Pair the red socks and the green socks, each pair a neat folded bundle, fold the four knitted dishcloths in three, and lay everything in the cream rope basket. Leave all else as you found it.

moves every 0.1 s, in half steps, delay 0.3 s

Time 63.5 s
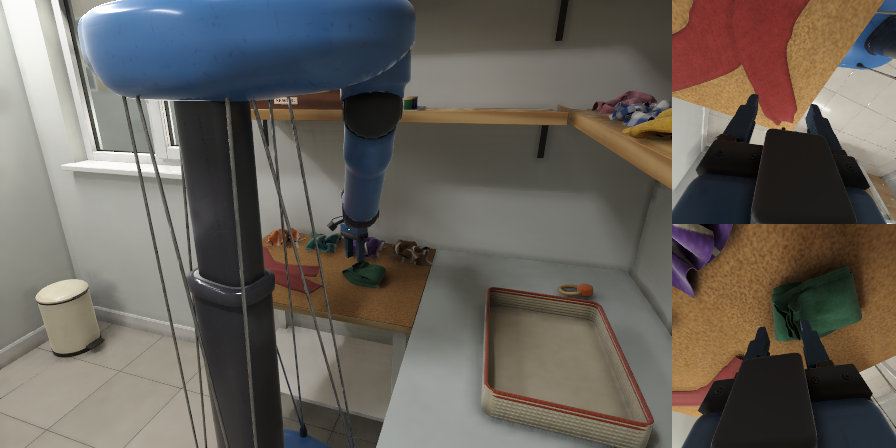C521 R516659580504600496564495423046e515588504 L418647565500600500490500401070e427608488

R504474490501510501500
R507476487501510501508
R508474486503510503500
R507474484503510503500
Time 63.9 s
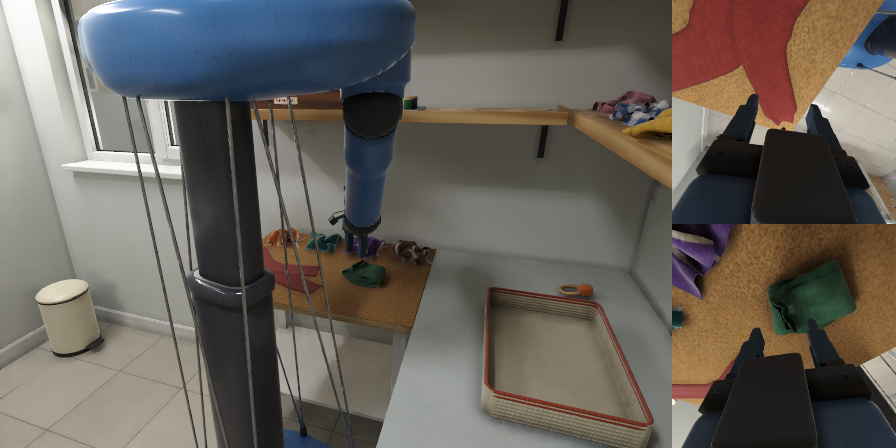C521 R516653579501600498558498418062e516591500 L418647565500600500490500401070e427608488

R504484490
hold
hold
R506502497500514500503
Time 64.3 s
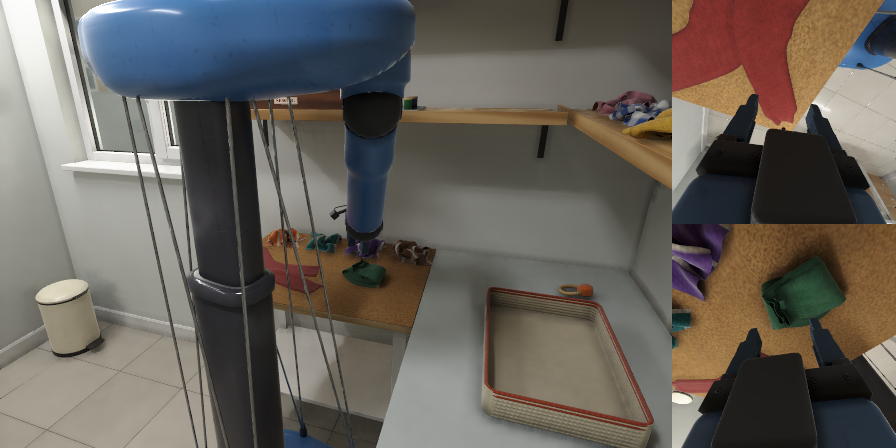C521 R518648576500600501551501414070e517594496 L418647565500600500490500401070e427608488

R510502496500530500504
R510502493500536500500
R510500493500534500506
R511502494500534500500
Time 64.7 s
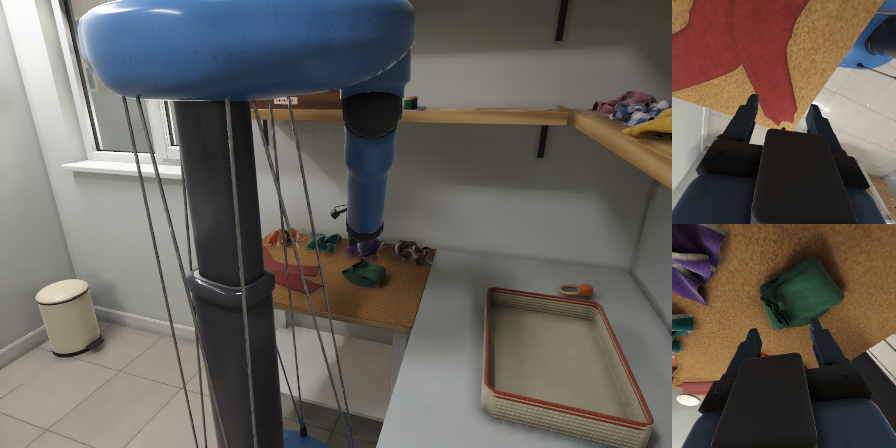C521 R519648575500600500545500411070e518594495 L418647565500600500490500401070e427608488

R510504496500536500500
R508506494500534500500
R508506494500534500505
R507508496500534500500
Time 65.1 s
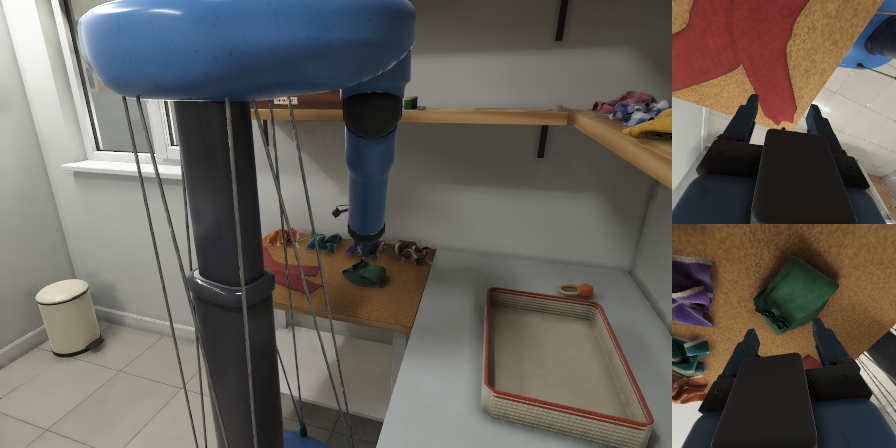C521 R521649574500600500519500402077e518595494 L418647565500600500490500401070e427608488

R507508496500534500500
R507508496500534500500
R507510496500534500505
R506510497500534500500
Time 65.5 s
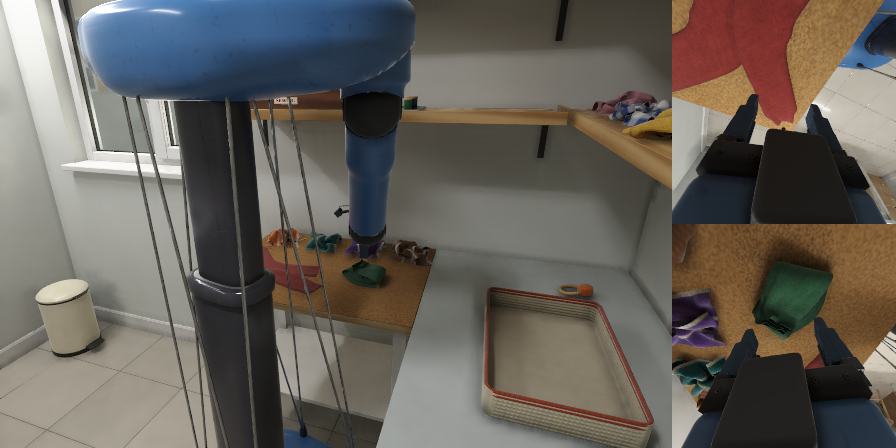C521 R523650573500600500492500400082e519596493 L418647565500600500490500401070e427608488

R506510497500534500500
R506510497500536500500
R504512498500536500504
R501512499500534500500
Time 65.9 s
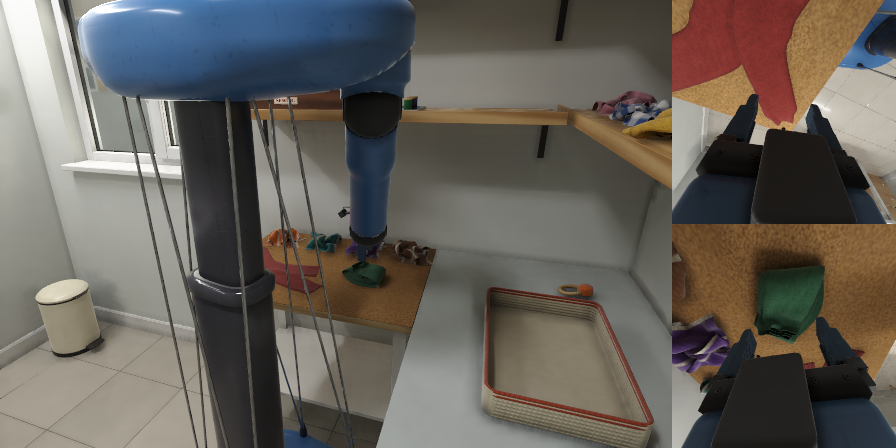C521 R524653572500600500466500406087e520596492 L418647565500600500490500401070e427608488

R501512499500534500503
R501512499500534500500
R501514499500532500500
R501516499500520500500
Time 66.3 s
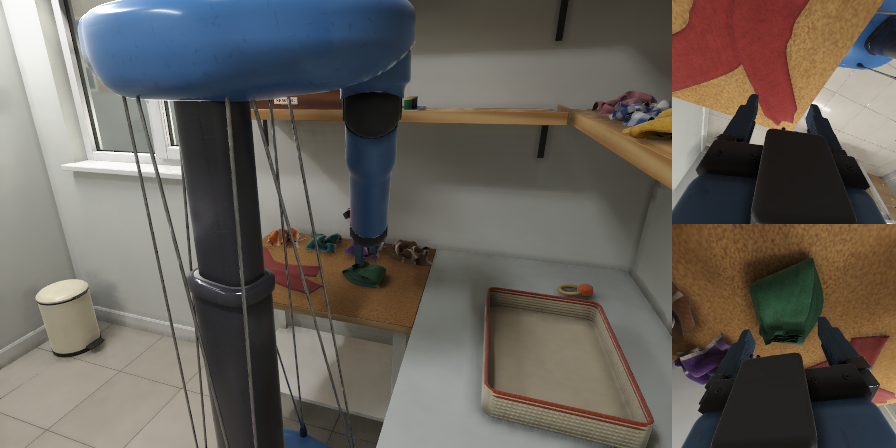C521 R525655572500600500442500418094e520597492 L418647565500600500490500401070e427608488

R500520500
R500524500
R500528500
R500532500
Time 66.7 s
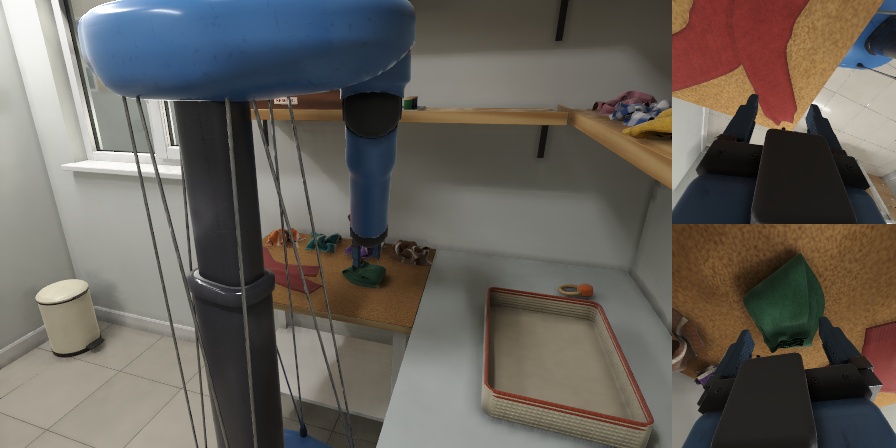C521 R525659571500600500428500431094e520597492 L418647565500600500490500401070e427608488

R500534500
R500536500
R500534500
R500520500
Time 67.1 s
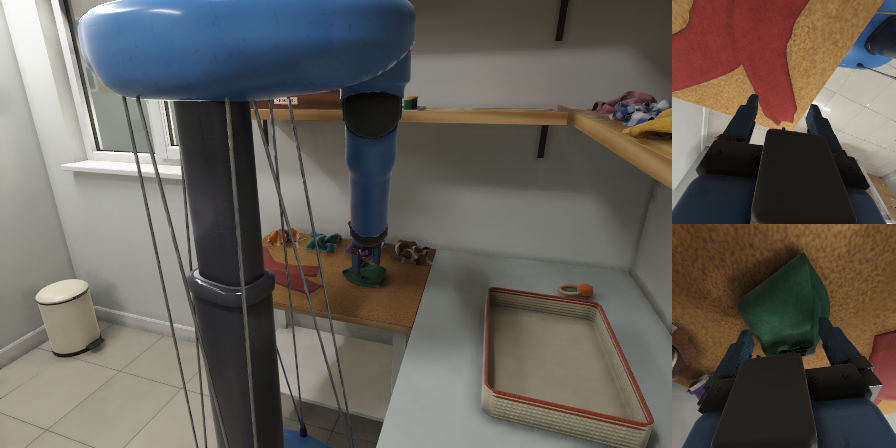C521 R525666571500600500428500431094e520596492 L418647565500600500490500401070e427608488

hold
hold
hold
hold
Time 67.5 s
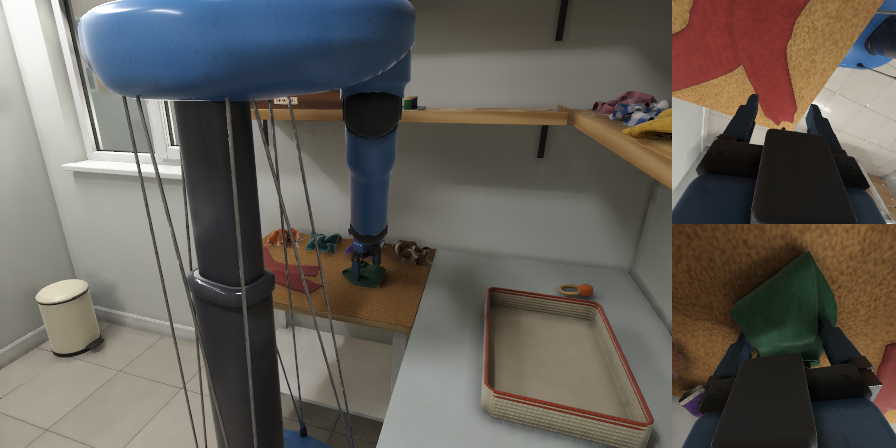C521 R525671572500600500428500431094e520595494 L418647565500600500490500401070e427608488

hold
R500500500500500500490
hold
R500500500
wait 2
R500500500
R500500500500500500490
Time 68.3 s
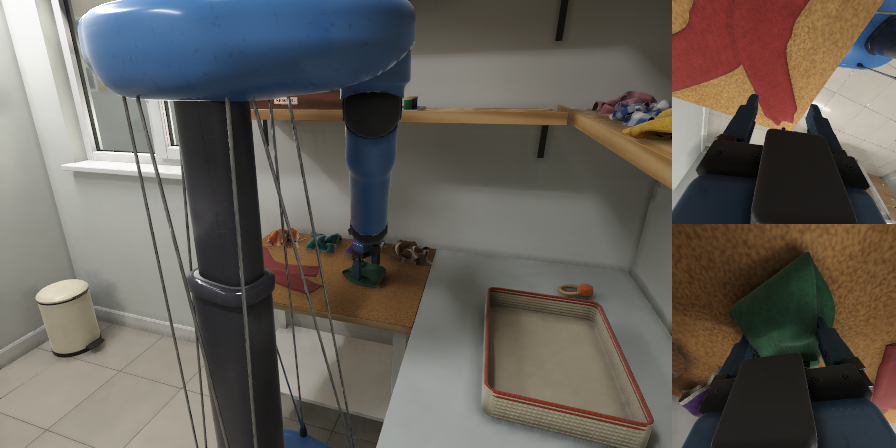C521 R525672572500600500428500431084e520595494 L418647565500600500490500401070e427608488

R500500500500500500490
hold
hold
R500500500500500500490
R500500500500500500490
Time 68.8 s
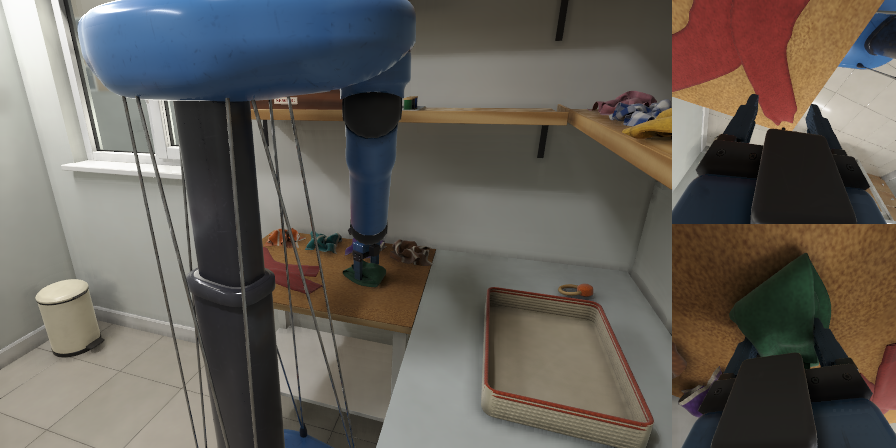C521 R525672572500600500428500431074e520595494 L418647565500600500490500401070e427608488

R500500500500500500490
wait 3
R500500500501500499492
hold
R501500499500500500492
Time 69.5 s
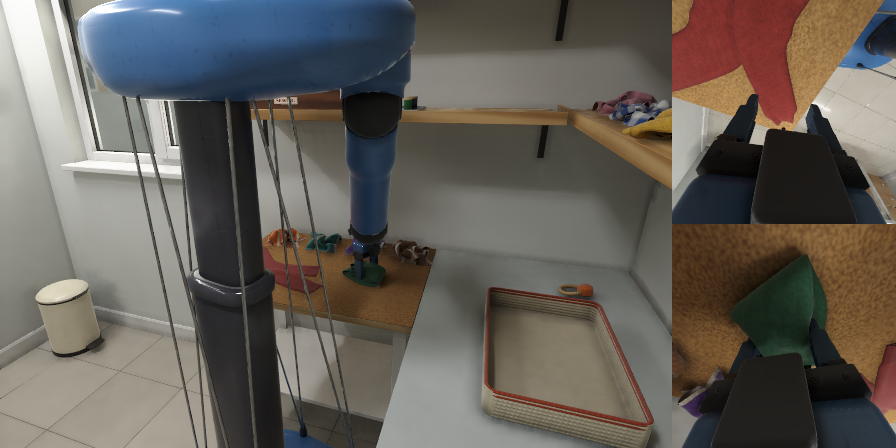C521 R525672572500600500428500431064e520595494 L418647565500600500490500401070e427608488

hold
R500500500
hold
R499500499500500500490
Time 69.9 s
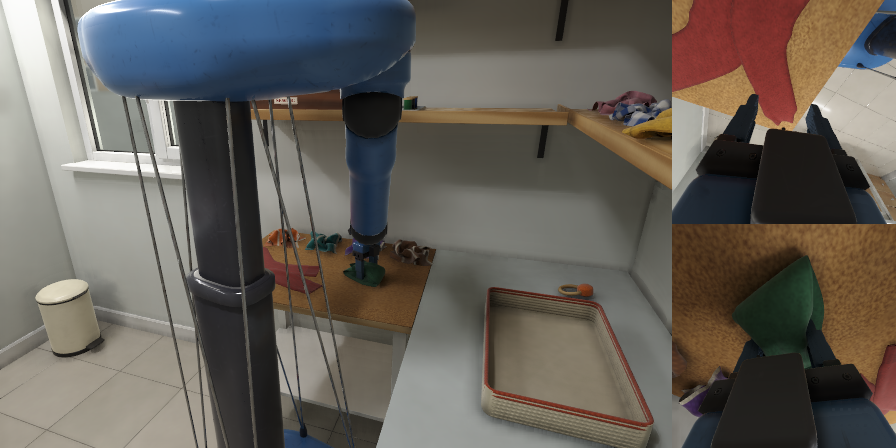C521 R525672572500600500428500431056e520596494 L418647565500600500490500401070e427608488

R499500499500500500490
R500500500
hold
hold
hold
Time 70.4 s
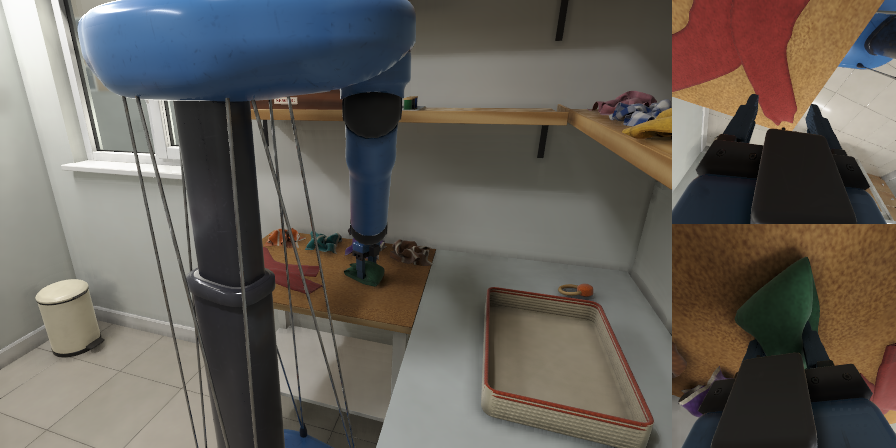C521 R525672572500600500428500431047e520596493 L418647565500600500490500401070e427608488

R500496500
R501494499
R501490499
R501484499
R503480497
R503478494
